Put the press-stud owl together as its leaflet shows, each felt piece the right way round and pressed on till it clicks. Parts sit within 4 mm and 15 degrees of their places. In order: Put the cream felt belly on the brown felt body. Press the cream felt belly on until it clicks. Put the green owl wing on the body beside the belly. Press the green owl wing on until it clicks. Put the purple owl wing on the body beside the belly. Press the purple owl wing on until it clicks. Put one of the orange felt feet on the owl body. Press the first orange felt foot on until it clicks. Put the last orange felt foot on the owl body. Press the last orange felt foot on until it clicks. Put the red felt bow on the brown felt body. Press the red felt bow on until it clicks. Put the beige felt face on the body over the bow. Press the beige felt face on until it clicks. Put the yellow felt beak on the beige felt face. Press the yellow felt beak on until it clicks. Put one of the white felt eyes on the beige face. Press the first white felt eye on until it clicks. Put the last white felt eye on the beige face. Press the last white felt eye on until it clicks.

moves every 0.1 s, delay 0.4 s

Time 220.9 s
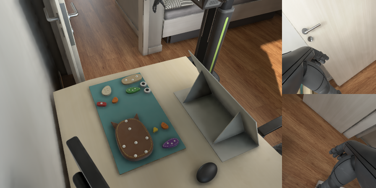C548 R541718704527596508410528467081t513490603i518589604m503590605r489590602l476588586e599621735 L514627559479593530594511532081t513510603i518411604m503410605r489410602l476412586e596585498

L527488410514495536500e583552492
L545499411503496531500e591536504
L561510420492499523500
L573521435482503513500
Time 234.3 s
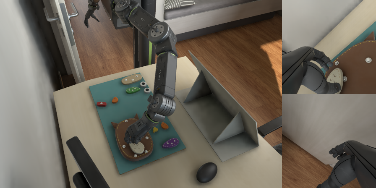C548 R402718641527596508410528466081t513490603i518589604m503590605r489590602l476588586e459621674 L493683359500600501592500538037t513485605i520435605m505436605r491466556l482467550e519616435

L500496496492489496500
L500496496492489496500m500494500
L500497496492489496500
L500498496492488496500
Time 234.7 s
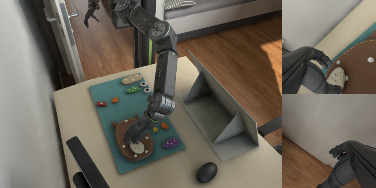C548 R402718641527596508410528466081t513490603i518589604m503590605r489590602l476588586e459621674 L493683358501600498591500542054t513493605i520427606m505427605r491466556l482467550e520615436

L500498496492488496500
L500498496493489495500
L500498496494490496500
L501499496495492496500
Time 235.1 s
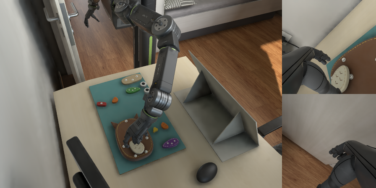C548 R402718641527596508410528466081t513490603i518589604m503590605r489590602l476588586e459621674 L494682356507599490585500553077t513506605i520416605m505416605r491466556l482467550e523610438

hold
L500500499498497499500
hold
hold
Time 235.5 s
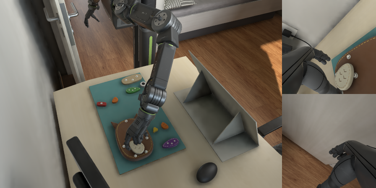C548 R402718641527596508410528466081t513490603i518589604m503590605r489590602l476588586e459621674 L494681354513598484578500563077t513506605i520416605m505416605r491466556l482467550e523605439

hold
hold
L500499500
L500501500t500498500i500503500m500502500
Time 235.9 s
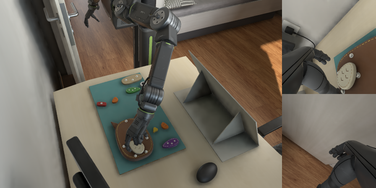C548 R402718641527596508410528466081t513490603i518589604m503590605r489590602l476588586e459621674 L494681354516597482575500567077t513506605i520416605m505416605r491466556l482467550e522603439

L500510500500499500500t500493500i500508500m500508500
L500521501500498499500t500489500i500511500m500511500
L499525501t500490500i500511500m500512500
L500524501t500490500i500511500m500512500
L500517500500499500500t500491500i500504500m500505500
L500511500t500498500i500504500m500505500
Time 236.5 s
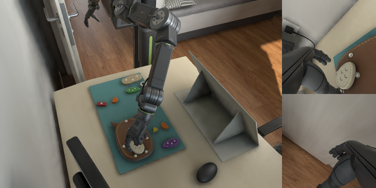C548 R402718641527596508410528466081t513490603i518589604m503590605r489590602l476588586e459621674 L495683354516597482574500567067t513501605i520422606m505421606r491466556l482467550e522604438

L500506500t500498500i500503500
Li500502499m500502499
Lt500494499i500504500m500503499r500500498l500500498
Li500504500
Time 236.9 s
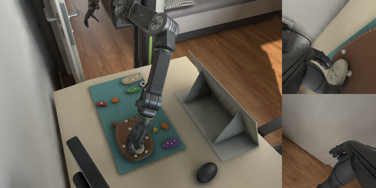C548 R402718641527596508410528466081t513490603i518589604m503590605r489590602l476588586e459621674 L495690354517597482573500568045t513490605i520432606m505433606r491466556l482467550e520607437

Lr500500497l501500498
Lt501492500i500507500m500504500l501500498
Lt501491499i500508499m500505499r500500498
Lt501489499m500505499r500500498l500500498
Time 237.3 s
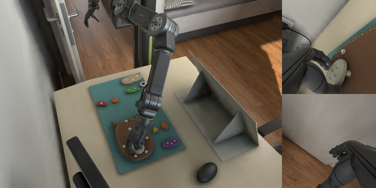C548 R402718641527596508410528466081t513490603i518589604m503590605r489590602l476588586e459621674 L495691354516597482573501569043t513490605i520432605m505435605r491466554l482467549e520608436

L500500501t501487498i499508499m500506499r500500498l500500498
L500490501t501486498i499508499m500506499r500500498
L499480501501502499500t501486498i499509499m500506499r500500498l501499498
L499476504500510499500t501489499i500508500r500499498
L498478508500520500500t501493499r500499498l500499498
L498486511500529500500t501500500i500505500m500500501e521518511
